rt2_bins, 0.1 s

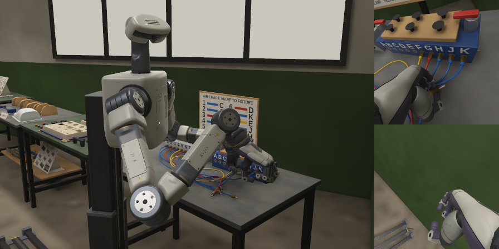R 500 -257 317, 0 0 -100, 100 0 0, 16, tips 17 25 106, 17 69 108, 6 44 74, -10 41 66, -22 40 60. L 416 482 55, 25 -25 -93, 8 -96 28, 1, tips 17 -35 106, 19 -57 106, 6 -45 63, -10 -43 56, -22 -41 51. Base. Camera 479 -1259 728, -19 96 -22, 98 20 0

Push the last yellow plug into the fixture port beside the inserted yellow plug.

0 128 128 128 128 128 128 212 128 128 128 128 128 128 128 128 128 128 128 128 128 128 128 120 138 128 121 128 149 255 128 128 128 128 128 128 128 128 128 128 128 128 128 128 128 128 128 128
